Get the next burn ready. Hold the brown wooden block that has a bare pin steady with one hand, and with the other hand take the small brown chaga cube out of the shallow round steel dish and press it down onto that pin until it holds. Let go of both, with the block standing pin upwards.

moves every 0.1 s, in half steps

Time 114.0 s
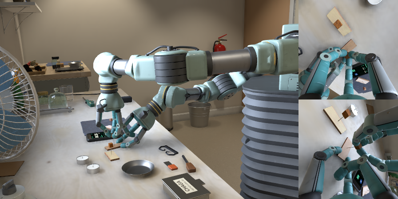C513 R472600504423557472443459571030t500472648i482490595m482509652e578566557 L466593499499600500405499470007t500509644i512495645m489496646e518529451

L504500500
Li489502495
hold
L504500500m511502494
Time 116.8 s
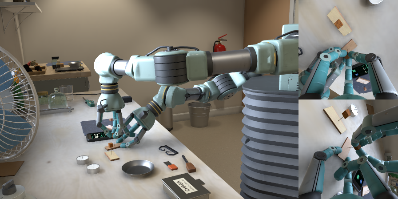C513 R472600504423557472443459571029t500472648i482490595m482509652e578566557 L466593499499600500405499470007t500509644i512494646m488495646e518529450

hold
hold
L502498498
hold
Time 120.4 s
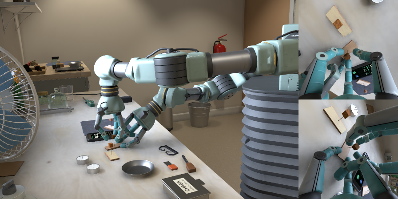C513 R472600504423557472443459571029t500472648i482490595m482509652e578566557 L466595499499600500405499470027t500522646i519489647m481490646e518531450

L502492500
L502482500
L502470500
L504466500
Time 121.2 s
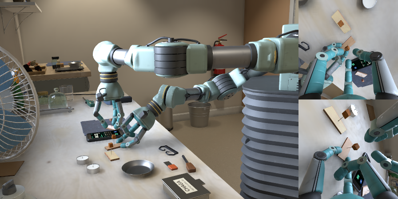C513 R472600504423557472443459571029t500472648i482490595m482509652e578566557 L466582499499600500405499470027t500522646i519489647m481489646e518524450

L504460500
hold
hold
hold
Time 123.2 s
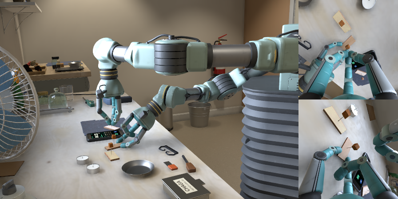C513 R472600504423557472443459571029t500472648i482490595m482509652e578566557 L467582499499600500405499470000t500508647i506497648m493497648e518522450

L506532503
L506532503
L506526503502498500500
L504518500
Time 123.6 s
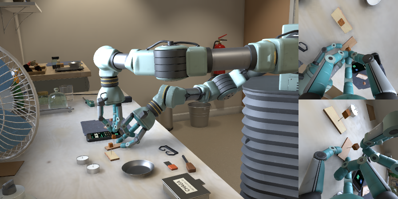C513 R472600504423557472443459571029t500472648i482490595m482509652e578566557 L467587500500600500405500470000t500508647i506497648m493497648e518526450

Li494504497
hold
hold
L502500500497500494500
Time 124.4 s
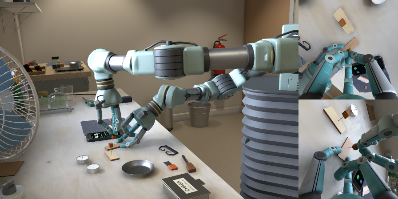C513 R472600504423557472443459571029t500472648i482490595m482509652e578566557 L467589500511599497405510469000t500508647i506496647m493497648e517526457

L502500502499500492500i494503497
L504502500498500496500
L504504500
L504504500
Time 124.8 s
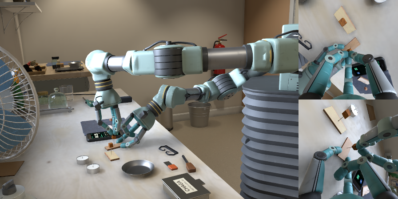C513 R472600504423557472443459571029t500472648i482490595m482509652e578566557 L467590500514599497406512469000t500508647i506496647m493496648e517526461

L502504500
L502502500m505503497
L504504500t500493496i490506494m509506494
Lt500490495i487508492m513507492
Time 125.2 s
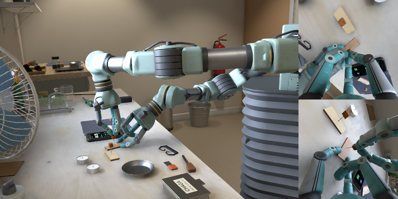C513 R472600504423557472443459571029t500472648i482490595m482509652e578566557 L467591500514599497406512469000t500508647i506496647m493497647e517527461

Li486508492
Li486508492
Lt500489495
hold
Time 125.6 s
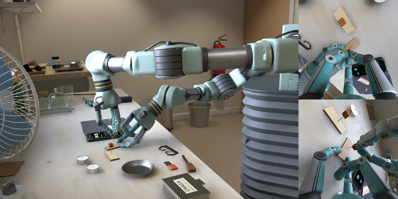C513 R472600504423557472443459571029t500472648i482490595m482509652e578566557 L467591500513599497406512469000t500507647i505497647m493496647e517527461

hold
L504496500i486509492
L504488500
L504478500
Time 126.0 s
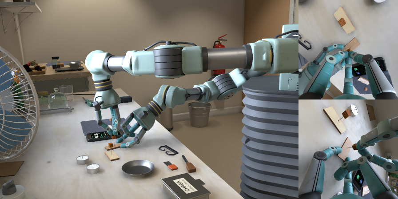C513 R472600504423557472443459571029t500472648i482490595m482509652e578566557 L467590500514599497406512469000t500507647i505497648m493497647e517527461

L506466501t500491495i488508492m512506493
L506454499t500490495m513507492
L504446498i487508491
L502448500
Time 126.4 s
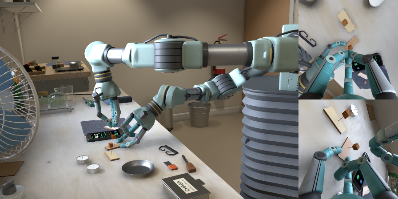C513 R472600504423557472443459571029t500472648i482490595m482509652e578566557 L467582500513599497406512469000t500507647i505497648m493497647e517522461

L504458500
L504474500
Lt500492496i491506494m510505494
Lt500496498i495503497m506503497
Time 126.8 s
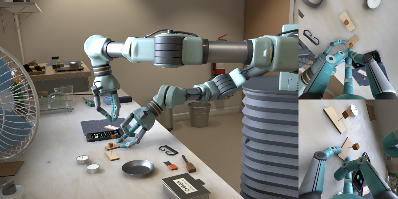C513 R472600504423557472443459571029t500472648i482490595m482509652e578566557 L467578500514599497406512469000t500507647i505496648m493497647e517519461

hold
Li494503496
Lt500496497m506503496
hold
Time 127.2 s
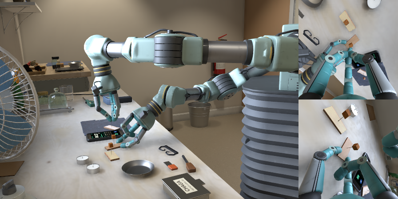C513 R472600504423557472443459571029t500472648i482490595m482509652e578566557 L467578500514599497406512469000t500507647i505496647m493496647e517519461

Li494503497
L506498501t500496498m505503497
Li495503497
hold
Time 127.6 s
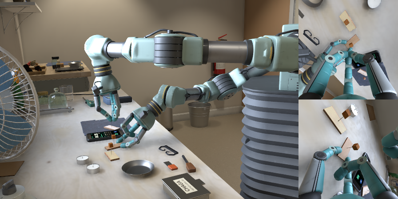C513 R472600504423557472443459571029t500472648i482490595m482509652e578566557 L467578500514599497406512469000t500508647i505496647m493497647e517519461

hold
Rm494504499
hold
hold
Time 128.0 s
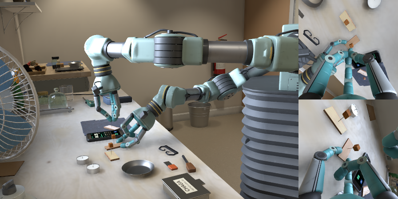C513 R472600503423557472443459571031t500474648i482490595m480512650e578566557 L467578500514599497406512469000t500508647i505496647m493497647e517519461

Rm492502500
Rt500499501m489502501
Rm486502502
Rm484501502
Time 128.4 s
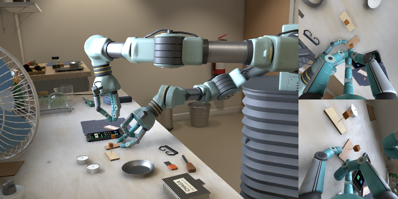C513 R472600503423557472443459571033t500473648i482490595m478514650e578566557 L467578500514599497406512469000t500508647i505496647m493497647e517519461

Rt500499500m485499502
Rm486497502 Lt500497498
Rm488495502
Rm490493502
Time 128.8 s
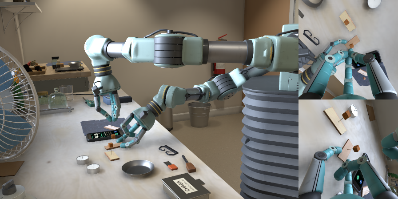C513 R472599503423557472443459571033t500473648i482490595m477513650e578566557 L467578500514599497406512469000t500508647i505496647m493497647e517519461

R504504504m491493502 Lm505503497
hold
R506502503m489495502 L504494498i496502497m504503497
R510490505m486496502 L505482488501500506500t500505500i503498499m497498499
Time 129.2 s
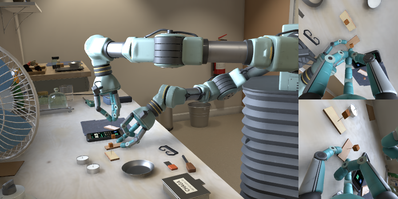C513 R472599504423557472443459571033t500473648i482490595m478511651e578566557 L467577500513599497406512469000t500508646i506496647m492497647e517519461

R517474510m484498502 L506466478505500515500t500520501i518489501m483490501
R523460512500500496500m483501502e497492530 L509444465508500523500t500524500i527484500m474485500
R529450515503498494500m488506501e493482535 L514430455507500529500t500524499i524486500m477487500
R536430519505492486500m501507499 L515424451509500531500t500514499m487492499
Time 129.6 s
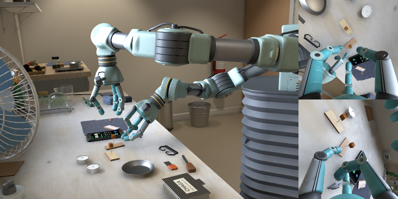C513 R476592506425560472442459570043t500473648i482490595m462513653e578566562 L468568493498600501405499469054t500535646i530482647m469483647e519515445

R544416524510488479500m504507499 L512428453507500529500i506497500
R550404527511484473500m504505499 L509444465506500523500
R550406527513484473500m502503498 L508460477504500516500
R542422524510486477500 L505478488t500499500
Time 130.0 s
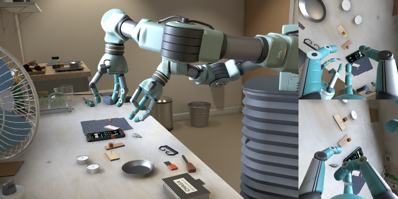C513 R485577510438572470430465562041t500473648i482490595m467519651e574556570 L469558487484599505406486469062t500539646i534480647m466481646e523512431

R531442517508490483500m501500498 Li499501499m501500500
R517468510m502499498
R508484503m503498498 Li500501500
Rm503498498
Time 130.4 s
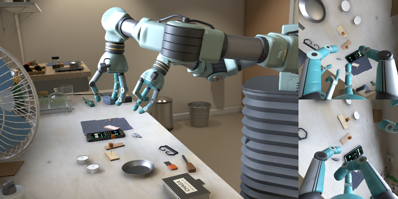C513 R487572512443577470426468559039t500473648i482490595m470517648e573549572 L469558486484599505406486469060t500538646i533481646m467481646e523512430

Rm503498498
R504496500 L504496500
Rt500478502i510505522m496503499
Rt500462498i551529551
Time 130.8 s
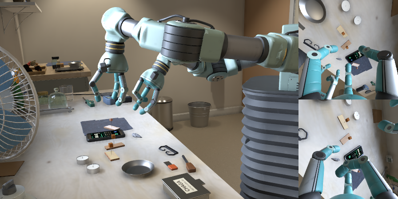C513 R487571512443577470426468559044t500460650i487492609m470517647e573549572 L469558486484599505406486469060t500538646i533481647m467481646e523512430

Rt500467498
Rt500482497i539523525m498501500
hold
hold
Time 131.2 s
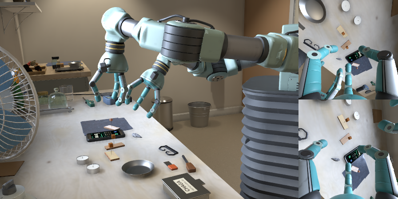C513 R487571512443577470426468559077t500434647i532518647m468519646e573549572 L469558486484599505406486469060t500538646i533481647m467481646e523512430

Rt500504499
Rt500513500
Rt500518500
Rt500515500
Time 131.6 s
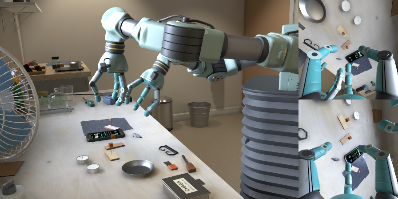C513 R487571512443577470426468559068t500449647i533519647m468519646e573549572 L469558486484599505406486469060t500538646i533481647m467481646e523512430

Rt500511500
Rt500504500i499500500
Rt500505499i492495498m508495498
Rt500504500i501500500m499500500
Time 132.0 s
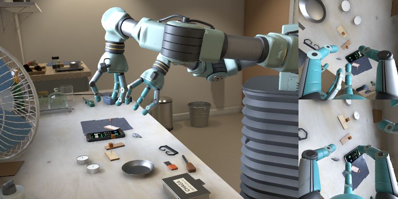C513 R487571512443577470426468559057t500458646i529517646m471517646e573549572 L469558486484599505406486469060t500538646i533481647m467481646e523512430

Rt500505500i502501500
hold
Rt500502500
hold
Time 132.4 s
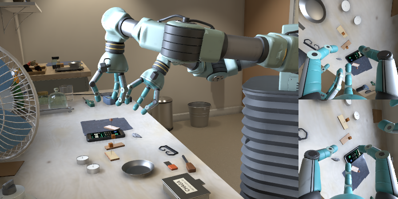C513 R487571512443577470426468559060t500461647i532519646m467519646e573549572 L469558486484599505406486469060t500538646i533481647m467481646e523512430

hold
hold
hold
hold
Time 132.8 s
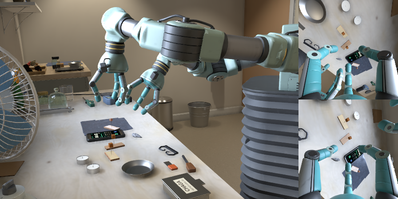C513 R487571512443577470426468559060t500462647i532519646m467519646e573549572 L469558486484599505406486469060t500538646i533481647m467481646e523512430

hold
hold
hold
hold
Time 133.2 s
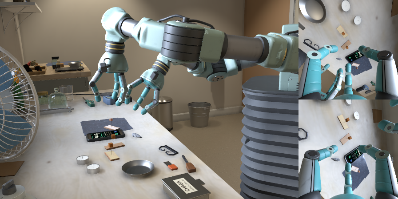C513 R487571512443577470426468559060t500462647i532519646m467519646e573549572 L469558486484599505406486469060t500538646i533481647m467481646e523512430

hold
hold
hold
hold
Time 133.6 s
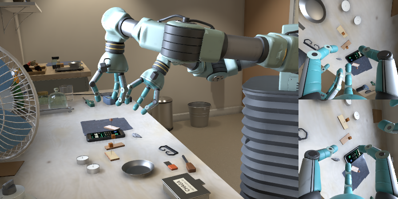C513 R487571512443577470426468559060t500462647i532519646m467519646e573549572 L469558486484599505406486469060t500538646i533481647m467481646e523512430

done
